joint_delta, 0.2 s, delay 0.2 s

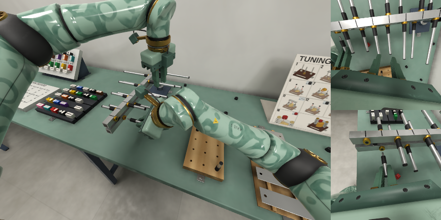R joints 81 2 -70 106 -151 83 -23, 453 187 111, 21 69 -69, 97 -4 25, 9. L joints 125 30 -94 86 -119 116 -96, 590 162 204, 12 4 -99, 92 -39 10, 28. Torso joints 195. Base. Head 17 43. Camera 212 25 432, 70 22 -68, 29 -96 0

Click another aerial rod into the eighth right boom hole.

R509470491464500489506491
